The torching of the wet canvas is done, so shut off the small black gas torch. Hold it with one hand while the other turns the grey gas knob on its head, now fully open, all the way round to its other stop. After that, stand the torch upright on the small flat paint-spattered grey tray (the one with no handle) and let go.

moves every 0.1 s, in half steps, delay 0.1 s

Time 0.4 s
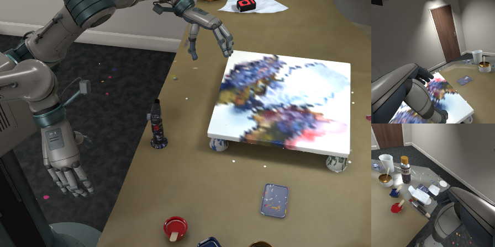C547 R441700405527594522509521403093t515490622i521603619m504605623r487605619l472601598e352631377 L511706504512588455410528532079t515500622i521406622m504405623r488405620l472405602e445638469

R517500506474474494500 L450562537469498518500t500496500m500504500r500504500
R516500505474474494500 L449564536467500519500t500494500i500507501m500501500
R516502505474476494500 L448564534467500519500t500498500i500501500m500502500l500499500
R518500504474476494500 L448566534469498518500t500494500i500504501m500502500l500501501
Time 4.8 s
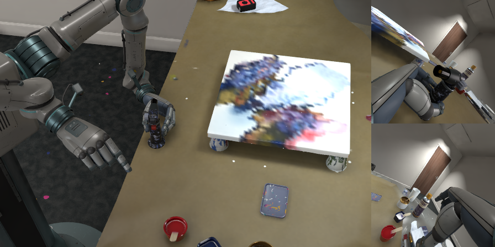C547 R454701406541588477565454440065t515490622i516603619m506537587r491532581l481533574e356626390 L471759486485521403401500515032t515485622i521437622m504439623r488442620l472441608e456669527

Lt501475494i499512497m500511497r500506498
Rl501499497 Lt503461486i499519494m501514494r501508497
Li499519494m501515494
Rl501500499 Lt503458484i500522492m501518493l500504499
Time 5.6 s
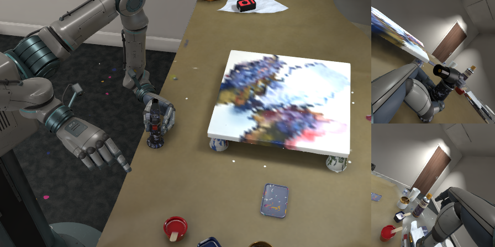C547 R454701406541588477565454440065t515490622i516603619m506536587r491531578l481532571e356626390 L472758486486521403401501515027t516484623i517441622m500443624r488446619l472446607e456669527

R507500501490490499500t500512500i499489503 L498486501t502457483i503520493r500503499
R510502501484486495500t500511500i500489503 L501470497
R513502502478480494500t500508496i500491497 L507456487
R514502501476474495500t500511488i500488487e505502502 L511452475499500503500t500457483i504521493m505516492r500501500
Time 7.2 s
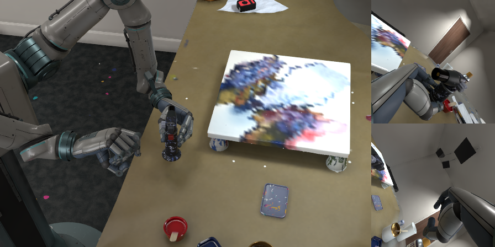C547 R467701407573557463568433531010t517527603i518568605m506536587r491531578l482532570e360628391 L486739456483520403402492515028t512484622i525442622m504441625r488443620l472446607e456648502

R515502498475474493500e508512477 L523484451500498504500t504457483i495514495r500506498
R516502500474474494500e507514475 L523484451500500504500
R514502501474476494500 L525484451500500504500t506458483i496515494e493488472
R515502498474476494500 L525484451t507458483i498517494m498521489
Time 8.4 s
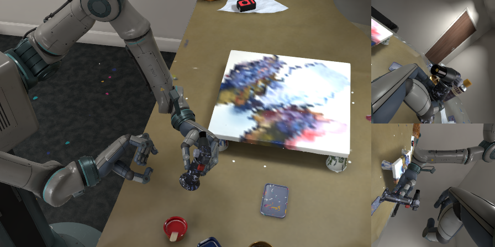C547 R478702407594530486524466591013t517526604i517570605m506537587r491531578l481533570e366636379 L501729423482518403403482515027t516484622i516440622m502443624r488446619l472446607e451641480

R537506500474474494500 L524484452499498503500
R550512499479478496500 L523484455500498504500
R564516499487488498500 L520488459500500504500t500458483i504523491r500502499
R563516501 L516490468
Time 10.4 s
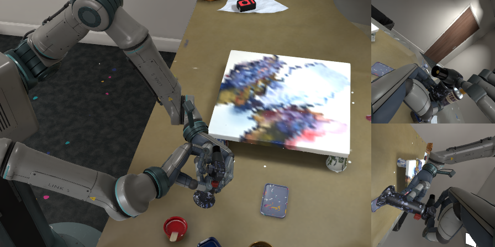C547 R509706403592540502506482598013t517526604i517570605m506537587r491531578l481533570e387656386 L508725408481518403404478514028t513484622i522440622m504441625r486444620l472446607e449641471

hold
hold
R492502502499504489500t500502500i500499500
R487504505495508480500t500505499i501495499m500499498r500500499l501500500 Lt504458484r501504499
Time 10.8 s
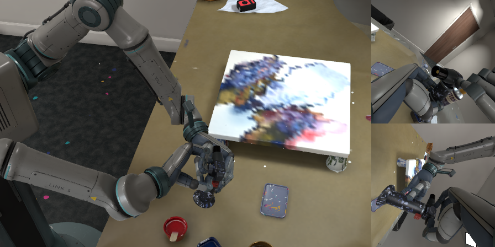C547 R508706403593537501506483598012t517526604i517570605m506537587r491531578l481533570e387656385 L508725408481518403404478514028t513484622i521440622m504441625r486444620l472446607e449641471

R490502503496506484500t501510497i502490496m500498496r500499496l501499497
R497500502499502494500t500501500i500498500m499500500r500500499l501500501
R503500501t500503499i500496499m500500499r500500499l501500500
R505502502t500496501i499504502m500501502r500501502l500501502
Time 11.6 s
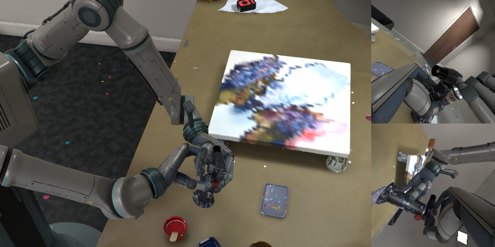C547 R509707404595530498508484598008t518529603i518567605m506536586r492531578l482532570e386657382 L508725408481518403404478514028t514484622i521440622m504442624r487445620l472446607e449641471

Ri500500501
R500500500i500499500
Rt500505500i500495499
R504500500i501495498
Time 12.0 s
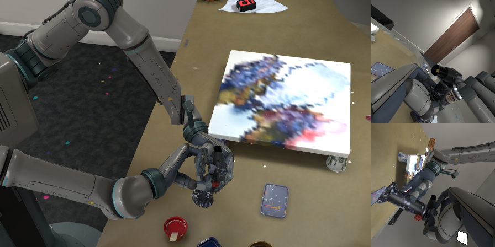C547 R509707404595530498508484598007t518529604i518566606m506536586r492531578l482532570e386657382 L508725408481518403404478514028t516484622i521440622m504442624r487446620l472446607e449641471

R509498500i501495499
Ri500501500
R502500499t500500499i500496499r500500499
Rt501509495i502488494m500499497r500499496l501500497 Lt500458484m502523486
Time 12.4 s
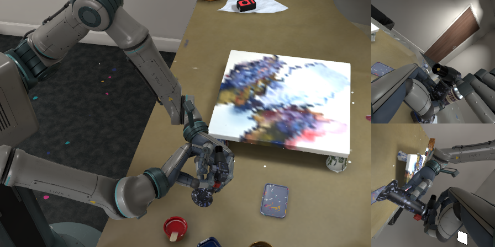C547 R510707404595530498508484598002t518533604i518564605m506536586r492531578l482532570e387658383 L508725408481518403404478514028t517484622i521440622m504443624r487446620l472446607e449641471

Rt502516491i504481488m500498496l502499496
Rt502519489i504481487m500498496r500499496
Rt502521488i504480486m500498496r500499496l502500496
Rm500498496r500499496l502500496
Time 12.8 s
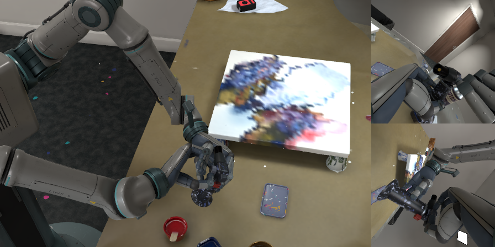C547 R510707403595530497508484598000t518533604i519561604m506534582r492530575l483531566e387658383 L508725408482518403404478514028t517484623i520440622m503443624r487447620l472446607e449641471

Rm500499496r500499496
Rt503521487m500499496r500499496l501499496 Lt499458484
Rm500499496r500499496l500499496
Rm500499496r500499496
Rm501499496r500499496l500500497
Rm501500496r500500496 Lt498458484
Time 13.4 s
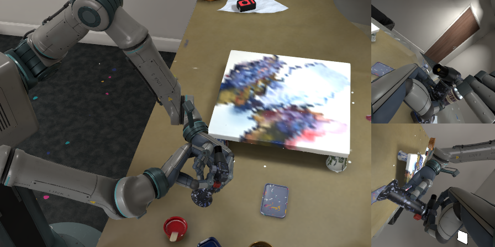C547 R510707403595530497508484598000t518534604i519561604m506532575r492528568l483530559e387658383 L508725408482518403403478514028t517484623i520440622m503443624r487447620l472446607e449641471

R500500500509502500500
R500500500518504499500
R500500500528508500500t503521486m500501498r500500497
R502498499537512500500
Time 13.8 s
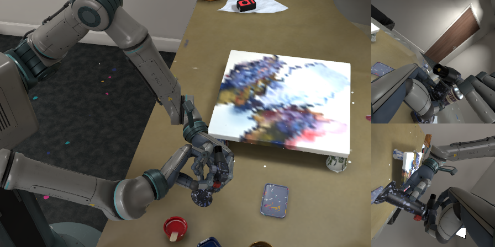C547 R510707403595531497512472595000t517534604i519561604m507532572r492528566l483531557e387659380 L508725408482518403404478514028t517484623i520440622m503443624r487447620l472446607e449641471

R500498500542514501500 Lt497458483
R500496500547516501500
R500496500548516500500
R502496499548516500500t507521485i503482487e496532472
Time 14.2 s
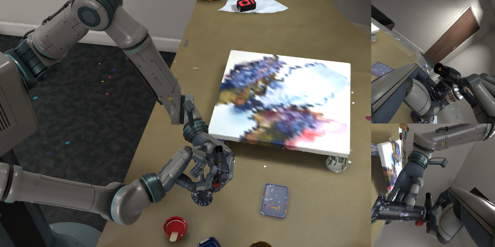C547 R510707403594533496522446582000t514534605i520560604m507533570r492528565l483531557e386663376 L508724408482518403404478514028t517484623i520440622m503443624r487447620l472446607e449641471

R502496499548518500500
R499498498548518500500 Lt495458484
R500500500544516500500t506522483i503483489
R501500502537512500500
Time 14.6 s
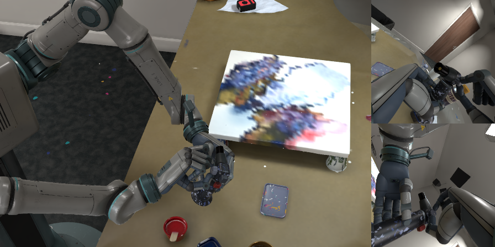C547 R510707403594534496531420551000t516534606i519560603m507533570r492528565l483531557e385670371 L508724408482518403404477514028t517484623i520440622m503443624r487447620l472446607e449641471

R501500502522508499500
hold
hold
R501498502509502500500
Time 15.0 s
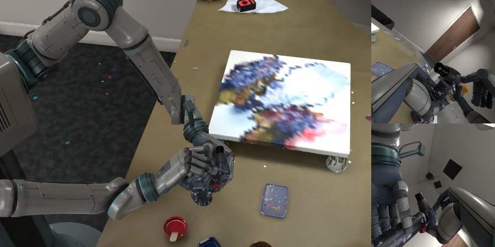C547 R510707403594534496533415542000t516534606i519560604m507533570r492528565l483531557e386671370 L508725408481518403404477514028t517484623i520440622m503443624r487447620l472446607e449641471

R501498502519506501500 Lt494458483
R503498501530512499500
R503498501537516500500t506522482i503483490
R501500502542518501500
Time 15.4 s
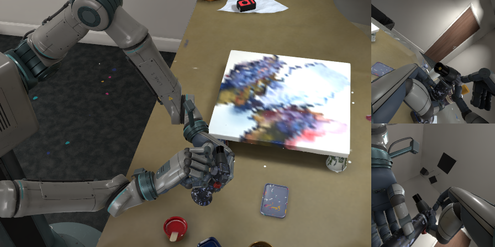C547 R510707403594535495535409521000t516534606i519560604m507533570r492528565l483531557e386674370 L508724408482518403404477514028t516484622i520439622m503443624r487447620l472446607e449641471

R501498502546518499500
R501498502547518499500
R503498501547520499500 Lt493458483
R503498501548520500500
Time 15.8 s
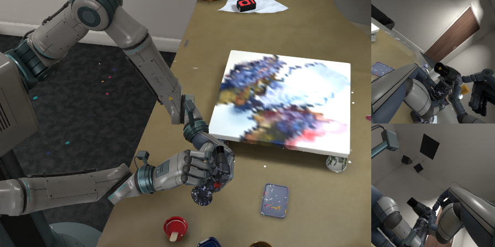C547 R510708403593536495536407488000t517534606i519560604m507533570r492528565l483531557e387677371 L508724408482518403404477514028t516484622i520439622m503443624r487447620l472446607e449641471

R501498502548520500500e509522508
R501498502547520499500
R503498501547520499500
R503496501547520499500
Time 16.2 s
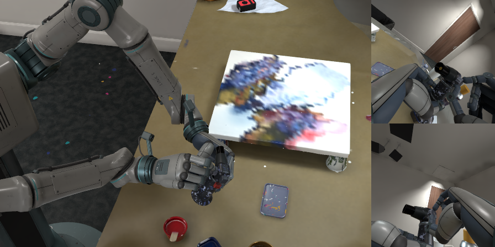C547 R509708403592538495530420447000t517534606i519560604m507533570r492528565l483531557e390682374 L508724408482518403404477514028t516484622i520439622m503443624r487447620l472446607e449641471

R503496501546520499500 Lt492459483
R504496502547520499500
R503496501547518499500t506522481i503483490
R501496502541516500500
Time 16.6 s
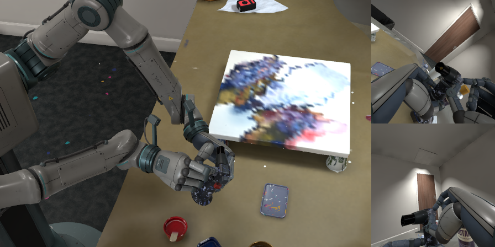C547 R509708403592539495521441422000t517534605i519561605m507533570r492528565l483531557e392684376 L508724408482518403404477514028t516484622i520439622m503443624r487447620l472446607e449641471

R503498501534514499500
R504498500527512499500
R503498501518508499500t504520483i504481487e505510509
R502498499509504500500
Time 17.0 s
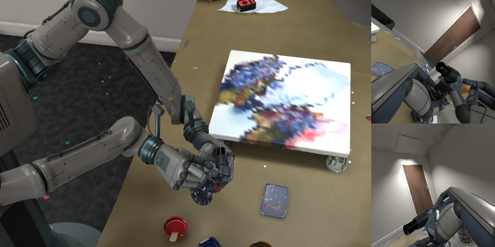C547 R509708403591540496513461409000t520536604i519562606m507533570r492528565l483531557e393686379 L508725408482519403404477514028t516484622i520439622m503443624r487447620l472446607e449641471

Rt501519485
Rt498513495i504484488 Lt496459484r501506498
hold
Rt496491506i498510504m499502512r499502510l499501511
R496500500t495483505i497518504
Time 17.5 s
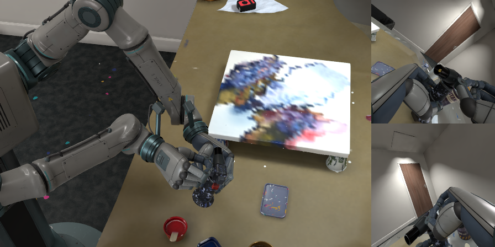C547 R509707403591540496512464408000t523544599i520552601m507533570r492528565l483531557e394687379 L508725408481519404404477514028t512483622i520439622m502442624r487444621l472446607e449641471

R489498501t496482505
R485502502t496483505r500501503l500501503
R481506504t496486504m500501503r500501503l500501502 Lt501460484i500519493r502509497
R481508504t496490501m500501503r500501503l500501502 Lt505459484i500516494r502511496
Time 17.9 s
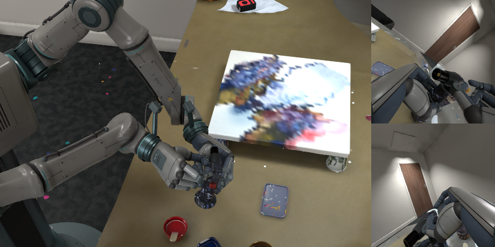C547 R507707403591540496512464408010t520528604i517570605m506535582r492530575l482531567e392685377 L508725408481519404404477514028t506484622i520442622m503441624r486441622l472446607e449641471

R486510503t495493500m500501503l500501502
R491504505t496498499m500501503l500501503 Lt508458485i499513496
R498500504t499503499
Rt501504499 Lt508458484i498515495
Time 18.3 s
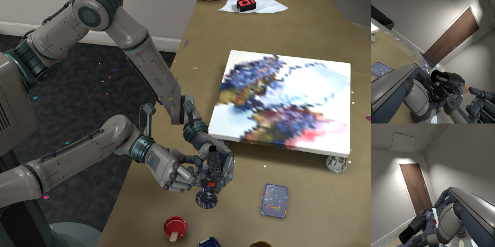C547 R504708404591540496512463408017t515521605i517571605m507536586r491531578l482533570e392685376 L508725408481518403404478514028t508484622i522442622m503441624r487442622l472446607e449641471

Rt502504499
R498500501499500498500t502505499i501497500
R493500504498498492500t501504500i500497500 Lr501507497
R485498506494496485500t500501500r500500499l501500500
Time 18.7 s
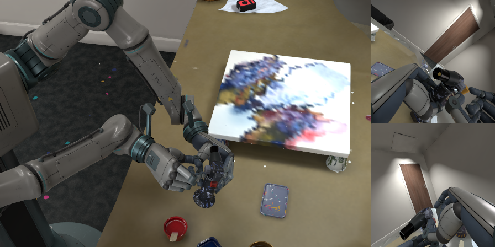C547 R504708404592540496512463408013t517525604i517570605m507536586r491531578l482533570e392685376 L508725408481518403404478514028t511485623i521442622m503443624r487444621l472446607e449641471

R487498505486492483500t500507498i501492497m500499497r500499496l501499498
R490500506475488484500t500500499i500498499m499500500r500500499l501500500e494502490 Lt505457483r501506498
R495502503460486490500t501506498i502492497m500499497r500499497l501499498
R498502501445484496500t500498501i499503502m500501502r500500501l500500502
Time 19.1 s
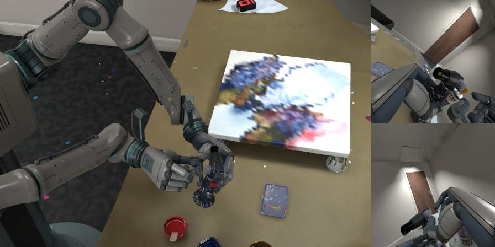C547 R501708406596528498513448416005t517530603i518564603m506536585r492531577l482532569e391684374 L508725408481518403404478514028t512485623i521442622m503443624r487444621l472446607e449641471

R500498500433480499500
R500500500427478500500l500501502 Lt506457483
R500500500425478501500
R500500500420478501500i500501500e484464488
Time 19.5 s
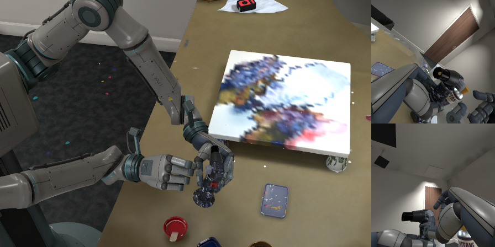C547 R501708406596527498523414454008t517529604i518566605m506537587r492531578l482532570e389677373 L508725408481518403404478514028t513485623i521442622m503443623r487445621l472446607e449641471

R500500500420476501500
R500500500422476500500
R500498500422478500500
R500498500422478500500
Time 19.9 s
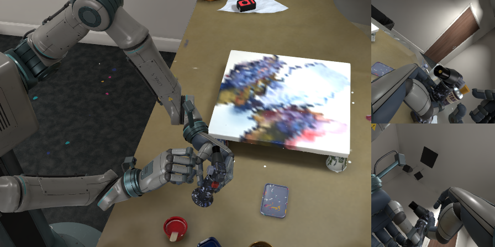C547 R501708405596527498527404508008t517528604i518567605m506537587r492531578l482532570e386671372 L508725408481518403404478514028t515485623i521441622m503443623r487446620l472446607e449641471

R500500500423478502500
R498500501423478502500
R499500503423476502500
R501500502425478501500
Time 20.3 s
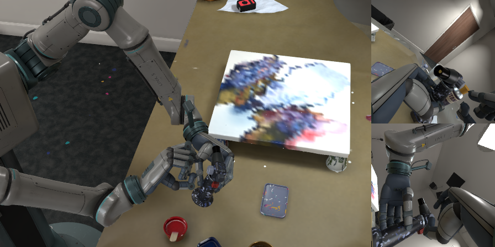C547 R501708405596527497522427564008t517528604i518567605m506537587r492531578l482532570e384660375 L508725408481518403404478514028t515485623i521441622m503443623r487446620l472446607e449641471

R501500502430480503500
R500500500439482502500
R500500500453486501500
R500500500466490501500
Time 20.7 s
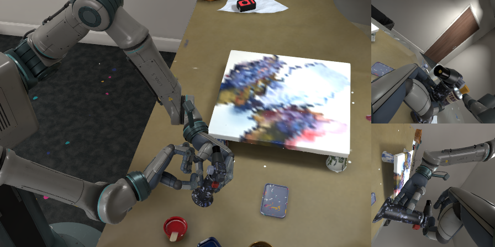C547 R502707405596527498509474596008t517528604i518567605m506537587r492531578l482532570e384651385 L508725408481518403404478514028t515485623i521441622m503443623r487446620l472446607e449641471

R500500500482494501500
hold
R498500501500500500500
hold
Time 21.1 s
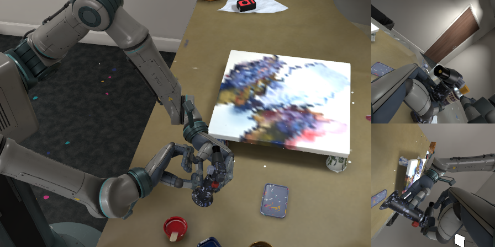C547 R502707405596527498506486599008t517528604i518567605m506537587r492531578l482532570e384650387 L508725408481518403404478514028t515485623i521441622m503443623r487446620l472446607e449641471

hold
R510494494503498505500
R518490487505494509500e509514500
R520490486505492509500e510518497
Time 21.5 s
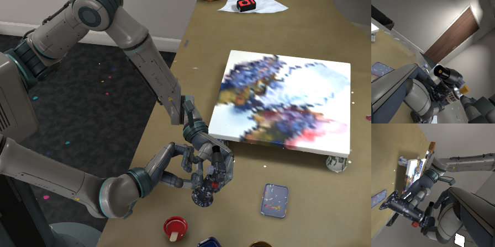C547 R503706405596529500505485599008t517528604i518567605m506537587r492531578l482532570e385651387 L508725408481518403404478514028t515485623i521441622m503443623r487446620l472446607e449641471

R515492487505494509500e509518495
R515498494e509518495
R518502499e510520494
R517504502e509520492
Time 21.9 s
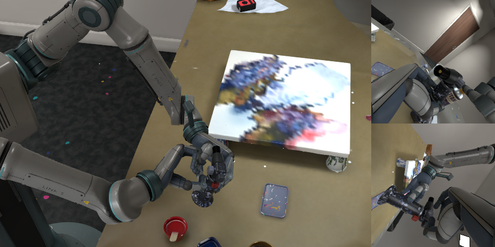C547 R506706403594534504502482598008t517528604i518567605m506537587r492531578l482532570e387655386 L508725408481518403404478514028t515485623i521441622m503443623r487446620l472446607e449641471

R513504499e505516493
R509504500e505514493
R507502501500500500500e502512492
hold
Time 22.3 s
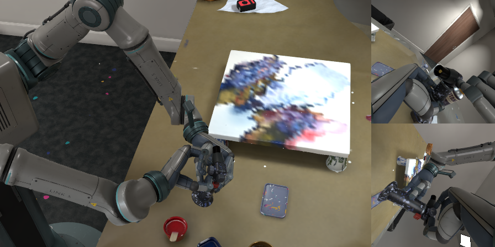C547 R509707403594534504502482598008t517528604i518567605m506537587r492531578l482532570e388658385 L508725408481518403404478514028t515485623i521441622m503444623r487446620l472446607e449641471

hold
Lt501457484i499517494
hold
Rt500505501i500495500
